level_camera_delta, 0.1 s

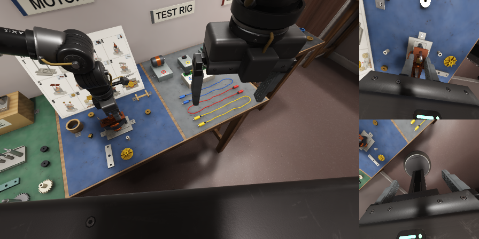R 90 218 186, 0 100 0, 100 0 7, 110. L -260 523 350, 0 100 0, 47 0 -88, 27. Base. Camera 622, 0 85 53, 100 0 0

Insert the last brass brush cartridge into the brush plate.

R500500500 L495478498500493500500 B500500500
